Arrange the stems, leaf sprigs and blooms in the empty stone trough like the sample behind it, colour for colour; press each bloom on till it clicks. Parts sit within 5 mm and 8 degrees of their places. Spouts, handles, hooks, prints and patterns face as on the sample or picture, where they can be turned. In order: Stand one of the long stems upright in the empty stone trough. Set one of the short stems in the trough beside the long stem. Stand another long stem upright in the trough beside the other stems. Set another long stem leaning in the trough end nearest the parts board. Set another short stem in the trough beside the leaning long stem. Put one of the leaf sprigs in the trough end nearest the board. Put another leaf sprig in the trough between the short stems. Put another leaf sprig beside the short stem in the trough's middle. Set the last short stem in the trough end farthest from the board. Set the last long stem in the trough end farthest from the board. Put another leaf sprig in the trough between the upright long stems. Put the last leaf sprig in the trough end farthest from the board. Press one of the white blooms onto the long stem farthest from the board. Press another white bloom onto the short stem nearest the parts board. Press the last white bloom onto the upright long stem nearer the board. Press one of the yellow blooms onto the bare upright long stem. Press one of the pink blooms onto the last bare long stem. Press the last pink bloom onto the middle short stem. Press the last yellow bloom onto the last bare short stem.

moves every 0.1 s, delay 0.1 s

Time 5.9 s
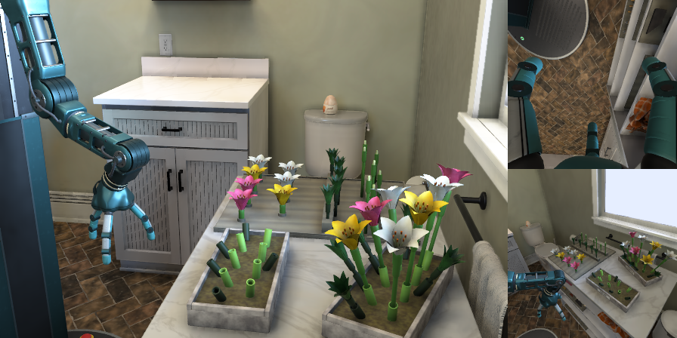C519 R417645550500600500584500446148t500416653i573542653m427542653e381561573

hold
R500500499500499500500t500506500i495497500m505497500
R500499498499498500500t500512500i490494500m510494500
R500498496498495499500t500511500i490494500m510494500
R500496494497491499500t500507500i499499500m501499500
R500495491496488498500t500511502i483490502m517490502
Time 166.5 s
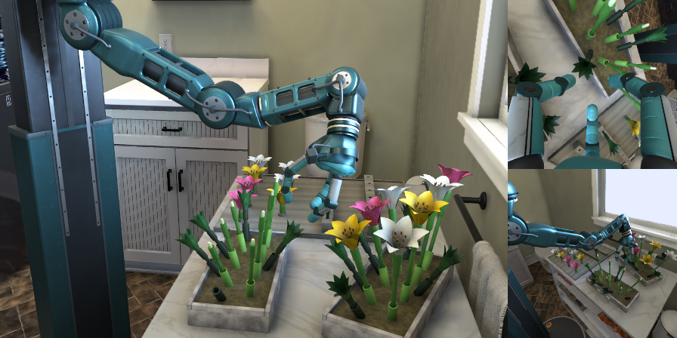C519 R526600506461592507469480593056t500464652i531518652m469518652e482561537

R512499553496503488500
R517502552497503489500
R521505551498502489500
R523506550498502490500
R523506550498501490500
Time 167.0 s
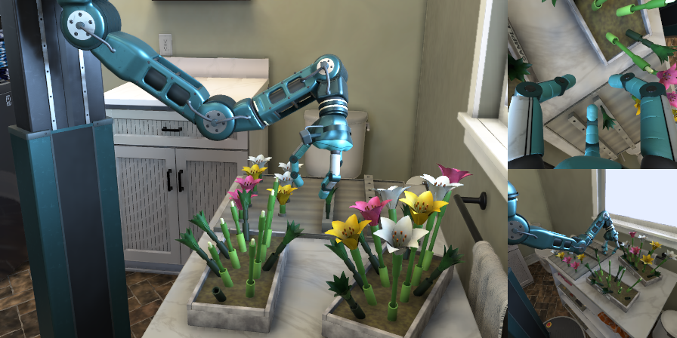C519 R536601534482598503470492595056t500464652i531518652m469518652e480568554

R521505550499501491500
R516505548499501491500
R512504543499500492500
R508505536499500494500
R505506527500500495500
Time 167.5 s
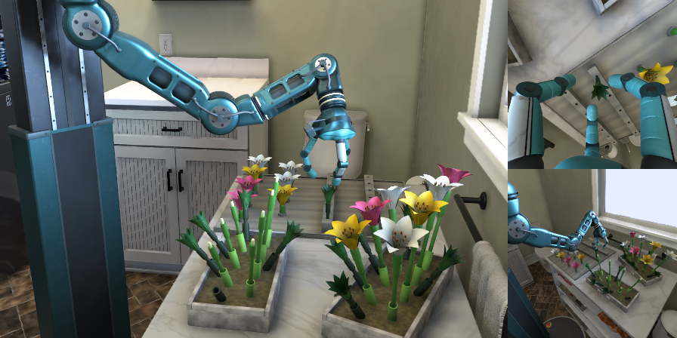C519 R545604558497600500470499595056t500464652i531518652m469518652e480569567

R502506517500500497500
R500506509
R500504503
hold
hold
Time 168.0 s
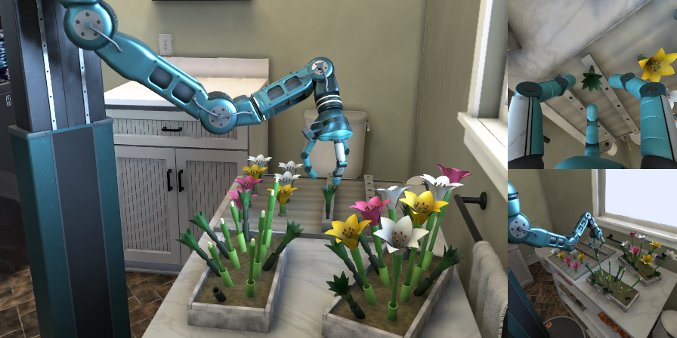C519 R545607563500600500470500595056t500464652i531518652m469518652e478570570

hold
R500504500
R500509500
R500518500
R500524500t500502500i498499500m502499500
R500529499t500508500i493496500m507496500
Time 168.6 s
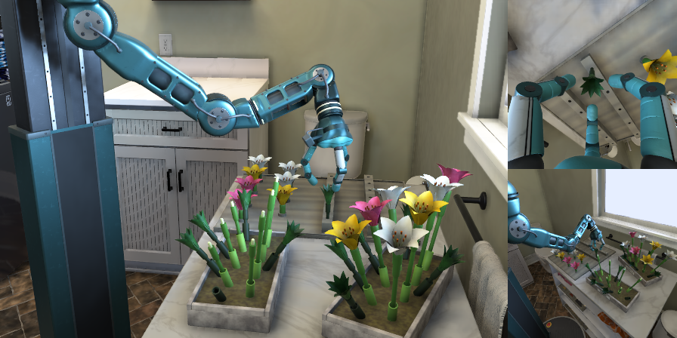C519 R545613563499600500470500595055t500464652i531518652m469518652e477571570

R500529499t500511500i490494500m510494500
R500526500500500499500t500511500i490494500m510494500
R500522500t500511500i490494500m510494500
R500516500t500501500i499499500m501499500
R500510500t500505498i493496497m507496497
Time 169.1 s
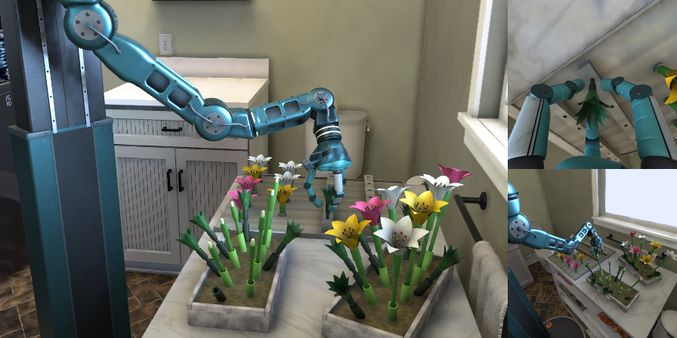C519 R545626563500600500470500595026t500479652i518511652m482511652e475574569

R500504500t500504500i496498500m503498500
Rt500503501i497498501
Rt500502501i499499501m501499501
Rt500503499i496498498m504498498
Rt500502500i498499500m501499500
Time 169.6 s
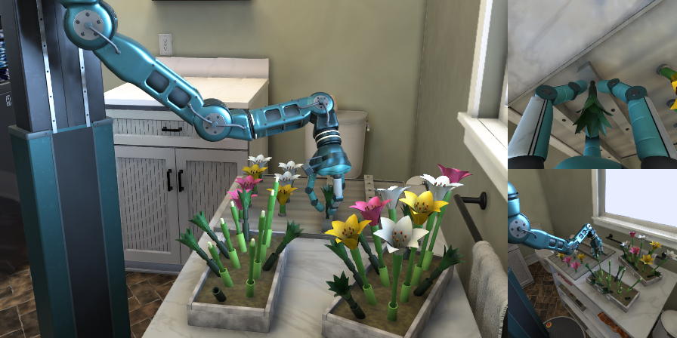C519 R546627563500600500470500595016t500483652i514508652m486508652e475574569

Rt500504501i497498501m503498501
hold
Rt500505500i496498500m504498500
Rt500506500i495497500m505497500
Rt500505497i495497497m505497497
